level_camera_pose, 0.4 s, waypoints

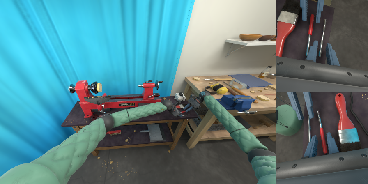R 468 685 625, -67 73 -15, -21 0 98, 26. L 394 688 573, 74 67 9, 12 0 -99, 23. Base. Head -5 36. Camera 718, 0 60 80, 100 1 0
R617671406433573485479500598026 L598672393574567509512500401023 B500500500 E500500

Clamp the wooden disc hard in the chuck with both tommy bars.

R613676405433573486479500598026 L602676394573568508511500401023
